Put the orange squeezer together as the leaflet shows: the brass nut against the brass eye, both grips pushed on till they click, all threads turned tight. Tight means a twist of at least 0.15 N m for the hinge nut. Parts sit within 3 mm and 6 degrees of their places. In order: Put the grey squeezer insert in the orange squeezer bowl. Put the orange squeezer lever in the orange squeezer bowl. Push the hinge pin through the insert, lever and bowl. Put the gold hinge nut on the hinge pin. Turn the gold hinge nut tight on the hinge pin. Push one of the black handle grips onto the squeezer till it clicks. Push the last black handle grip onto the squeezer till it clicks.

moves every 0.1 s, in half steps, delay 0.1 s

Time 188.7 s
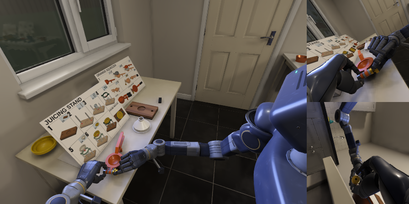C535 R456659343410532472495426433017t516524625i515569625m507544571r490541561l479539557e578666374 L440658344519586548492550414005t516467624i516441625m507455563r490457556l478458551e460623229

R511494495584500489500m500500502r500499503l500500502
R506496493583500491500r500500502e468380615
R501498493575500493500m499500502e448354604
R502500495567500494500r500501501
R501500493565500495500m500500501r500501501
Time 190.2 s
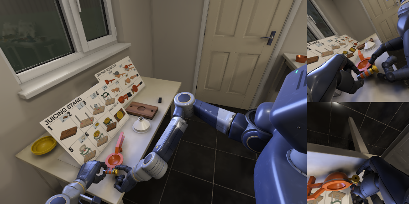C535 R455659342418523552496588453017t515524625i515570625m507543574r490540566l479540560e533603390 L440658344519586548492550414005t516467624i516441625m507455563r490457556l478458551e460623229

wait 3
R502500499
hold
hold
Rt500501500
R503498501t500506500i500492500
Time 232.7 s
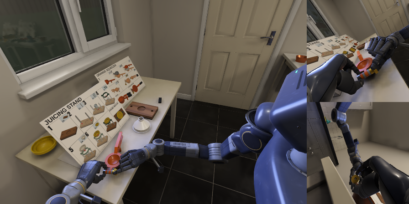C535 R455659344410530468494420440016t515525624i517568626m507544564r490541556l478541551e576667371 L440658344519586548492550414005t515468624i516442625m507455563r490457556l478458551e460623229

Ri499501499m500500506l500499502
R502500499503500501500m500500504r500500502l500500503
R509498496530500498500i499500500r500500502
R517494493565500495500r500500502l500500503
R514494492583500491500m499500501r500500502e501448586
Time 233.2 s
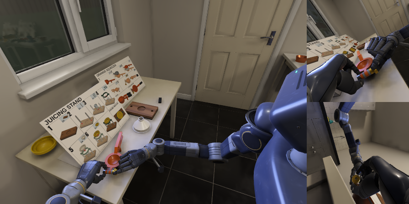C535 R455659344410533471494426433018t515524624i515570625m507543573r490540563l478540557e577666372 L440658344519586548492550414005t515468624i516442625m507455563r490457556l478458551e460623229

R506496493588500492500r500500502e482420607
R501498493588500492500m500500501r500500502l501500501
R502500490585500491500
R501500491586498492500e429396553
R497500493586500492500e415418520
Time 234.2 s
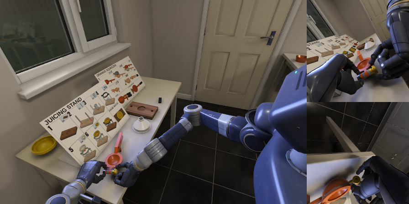C535 R455660343417534544495573432017t515524624i515570626m507543574r490540566l479539559e544623396 L440658344519586548492550414005t515468624i516442625m507455563r490457556l478458551e460623229

hold
R503500503504500498500
hold
R503500501500500500500t500502500i500497500 Lt503472488
R502500499t500509500i500494500
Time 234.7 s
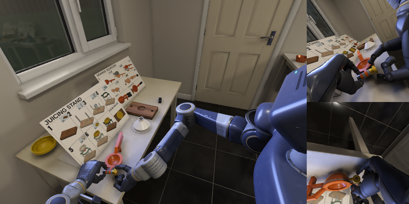C535 R455659343418524552496588453017t515524624i515570626m507543574r490540566l479539559e536618391 L440658344519586548492550414005t515468624i516442625m507455563r490457556l478458551e460623229

R499500498t500504500
Rt500504500i500494500
Ri500496499
Rt501510497i502490497m500500498r500500498l500500499
R503498501498502501500t502517495i503484495m500500497r500500497l500500497
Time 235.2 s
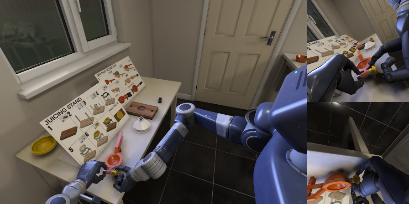C535 R454660342418524552496588453011t515528625i515565626m507543574r490540566l479539559e536618390 L440658344519586548492550414005t515468624i516442625m507455563r490457556l478458551e460623229

R503498501470500502500t502519494i503483494m500500497
R503496503435500505500i502482494m500500497r500500497l501500497
R504494505417500509500t501518494m500500497r500500497
R505492507412500508500t502518494m500500497l501501498
R502492506412500508500m500500497r500500497l500500498e591558521
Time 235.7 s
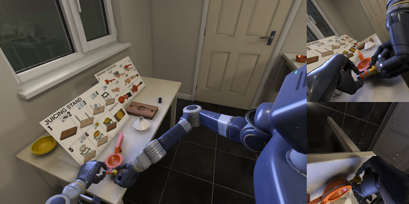C535 R455660343417540539493562422008t515530624i515563625m507543570r490540561l479539555e549627397 L440658344519586548492550414005t515468624i516442625m507455563r490457556l478458551e460623229

R502494506413500510500e584562504
R503494507415500509500m500500497r500501497l500500498e579596467
R502496510413500510500e567614431
R501498508413500510500m500500497l500501498e550606412
R501498508413500510500t503517495m500501498r499501499e531590403
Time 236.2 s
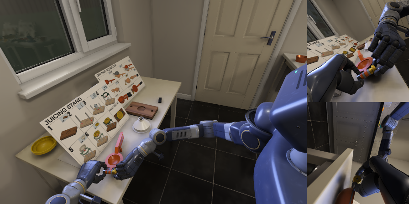C535 R455659343414550500491483402007t514531624i515564625m507544565r490541557l479540552e571650392 L440658344519586548492550414005t515468624i516442625m507455563r490457556l478458551e460623229

R500502506413500510500e515572405
R500504506415500509500
R502502504444500506500m500501499r500501499l500501500
R503498501479500502500
R503496501496500502500
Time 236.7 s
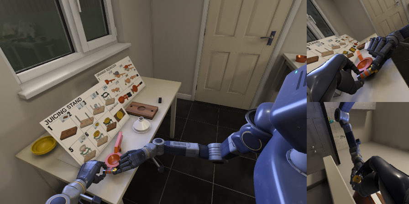C535 R455660344410531469494421439008t515531624i515564625m507545563r490542556l478541551e576667370 L440658344519586548492550414005t516468624i516441625m507455563r490457556l478458551e460623229

hold
hold
Rt502515496i503484495
Rt501506498i501493498
Rt500499500i500501500
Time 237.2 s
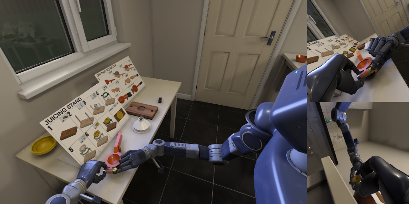C535 R455659344410530469494420441009t515531624i516564626m507545563r490543556l478542551e576668369 L440658344519586548492550414005t516468624i516441625m507455563r490457556l478458551e460623229

Rt499498500i499502500
Rt500497500i500503500
Rt500497500i500503500
Rt500496500i500503500m500499504r500500503l501498502
Rm500498507r500499504l501497503
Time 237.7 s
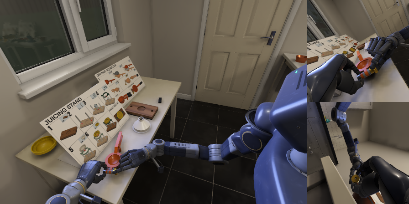C535 R455659345410530469494420440014t515527624i515568626m507545563r490543556l478542551e576668369 L440658344519586548492550414005t516468624i516441625m507455563r490457556l478458551e460623229

Rm500498507r500497504l500498505
Rm499500506r500499505
Rm499500505r500499505l501500503
Rm500500502r500500504l501500502
R504498498502500499500m500500502
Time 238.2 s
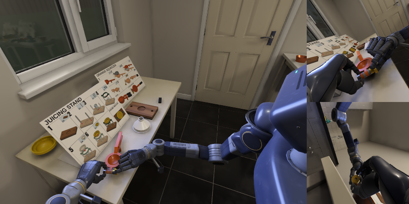C535 R455659344410530469494420440017t515524624i515570626m506543573r490540564l479539557e576668369 L440658344519586548492550414005t516468624i516441625m507455563r490457556l478458551e460623229

R508496494529500497500r500500502l500500502
R514496492565498495500r500500501e509470559
R513494495583500491500e500448589
R508496494588500492500e483426600
R503498492588498492500
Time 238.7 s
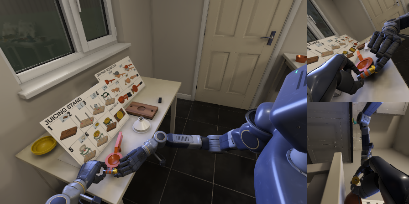C535 R457659343412546488491458409017t515524624i515570626m506543574r490540566l479539559e577661381 L440658344519586548492550414005t516468624i516442625m507455563r490457556l478458551e460623229

R501500491587500490500
R500500489586500492500
R497500493586500492500
R494502496586500492500
R492502497586502492500
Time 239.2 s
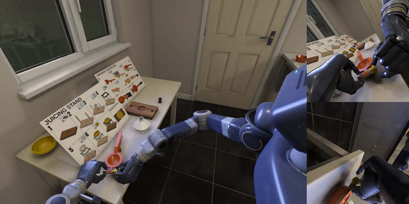C535 R456660342415548523492532406017t515524624i515570626m506543574r490540566l479539559e561635400 L440658344519586548492550414005t516468624i516442625m507455563r490457556l478458551e460623229

R494502496586502492500
R497504497586500492500
R499502498559500495500
hold
hold
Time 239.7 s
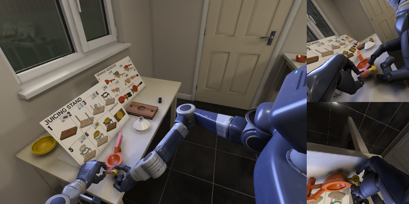C535 R454659342418523552496588453017t515524624i515570626m506543574r490540566l479539559e537620391 L440658344519586548492550414005t516468624i516441625m507455563r490457556l478458551e460623229

hold
hold
Rt500506500i500494500
Rt500509500
Rt500504500i500493499
Rt500500499i500497499
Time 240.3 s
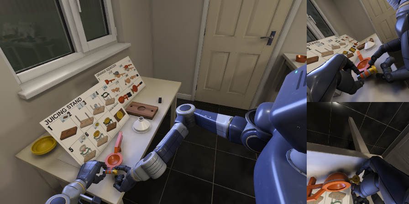C535 R455660343418524552496588453011t515528624i515566626m506543574r490540566l479539559e537619390 L440658344519586548492550414005t516468624i516442625m507455563r490457556l478458551e460623229

Rt500507498i501491498m500500499r500500499l500500499
R502498499496502500500t501515496i502485496m500500497r500500497l501500497
R503496501464502502500t502518495i503482494
R503496503430500508500m500500497r500500497l501501497
R505494507415500509500t502519494i503482494m500500497r500500497l501501497
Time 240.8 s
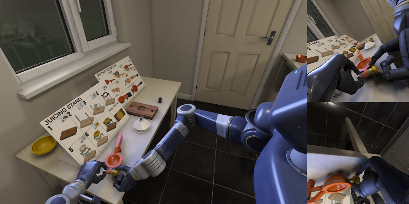C535 R454660342418529549495582443009t515529624i515563625m506543571r490540564l479539557e540622392 L440658344519586548492550414005t515468624i516441625m507455563r490457556l478458551e460623229

R503494507412500508500t503519494m500500497r500500497
R503494507412498508500m500500497r500500497l500500498
R503496507413500510500
R503496507413500510500m500500497r500501497l500501498
R501498508412500508500
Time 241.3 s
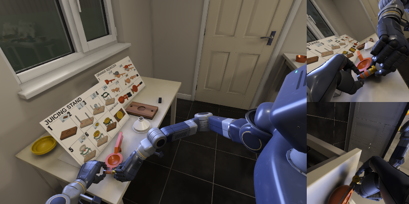C535 R455659343415551515491514401008t514529624i515563626m506543567r490540559l479540553e565640398 L440658344519586548492550414005t515468624i516442625m507455563r490457556l478458551e460623229

R502498510413502510500t504518495m500500497
R502500510413502510500m500501498r499501499l500501499
R501504508413500510500
R500504506418500511500
R502502504448502506500m500501499r500501499
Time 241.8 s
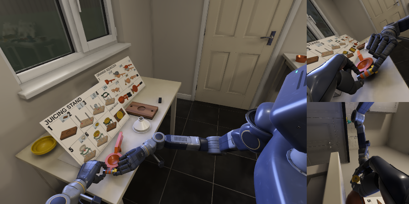C535 R455659344411539476492436424009t515530624i515563626m507544563r490541557l479541551e576664376 L440658344519586548492550414005t515468624i516441625m507455563r490457556l478458551e460623229

R503500501
hold
hold
Rt502509497i501491497
Rt499500500i500499500
Rt500499500i500501500
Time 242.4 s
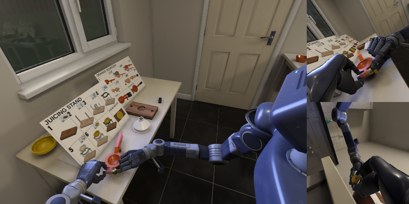C535 R455659344410530469494420440010t515529624i515564626m507545563r490542556l478542551e576668369 L440658344519586548492550414005t516468624i516441625m507455563r490457556l478458551e460623229

Rt500498500i500503500
Rt500497500i500503500
Rt500495500i500505500m500500502r500499502l500499501
Rt500497500m500499506r500497503l501497503
Rr500499506l500498505
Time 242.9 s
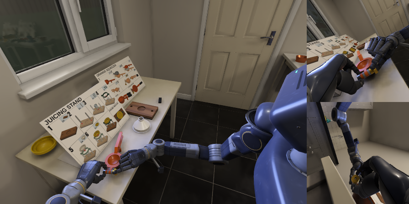C535 R455659344410530469494420440017t515524624i515569626m507545564r490541557l478541552e576668369 L440658344519586548492550414005t515468624i516442625m507455563r490457556l478458551e460623229

Rm500500506r500500504l500499503
Ri500499499m500500506r500500503l500500502
Rm500500502r500500502l501500502
Rm500500502r500500502
R506498498519498499500m500500502r500500502l500500502e503488523
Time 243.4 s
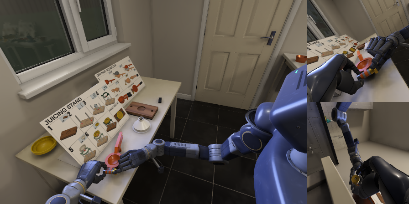C535 R455659344410530469494420440018t515524624i516569625m507544572r490540563l479539557e576668369 L440658344519586548492550414005t515468624i516442625m507455563r490457556l478458551e460623229

R515496494554498495500r500500502l500500502
R515494494579500493500r500500502e505454580
R508494492588500492500e489430602
R503496492587500490500l500500501e467404607
R502498490585500491500
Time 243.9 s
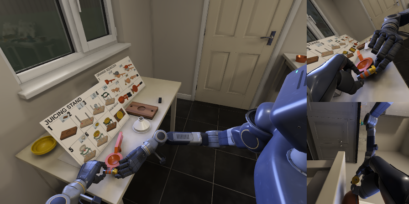C535 R457659343413548493491470405018t515524624i515570625m507544574r490540566l479539559e576658386 L440658344519586548492550414005t515468624i516442625m507455563r490457556l478458551e460623229

R502500490586498492500
R497502493588500492500
R493502494588502492500
R491500495586502492500
R492502497586500492500
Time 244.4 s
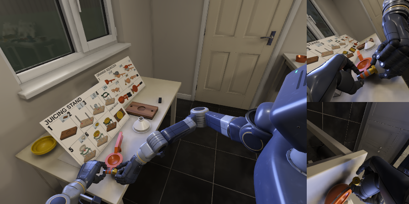C535 R456660343416544533493550414018t515524624i515570625m507544574r490540566l478539560e557631400 L440658344519586548492550414005t515468624i516442625m507455563r490457556l478458551e460623229

R497504497586500492500
R501502497567502494500
R502500499532502498500
hold
R503500503
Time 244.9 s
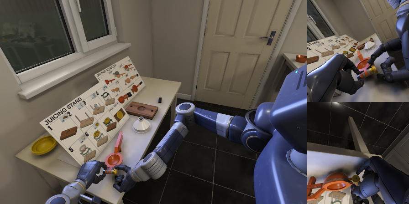C535 R455659342418523552495588453018t515524624i515570625m507544574r490540566l478539560e536618390 L440658344519586548492550414005t515468624i516441625m507455563r490457556l478458551e460623229

hold
Rt501508500i500494500
R502500499t501502500i499500500
Rt501507499i501494499m500500499r500500499l501500499
R502500499t500499500i500497500m499500500r499500500l501500500
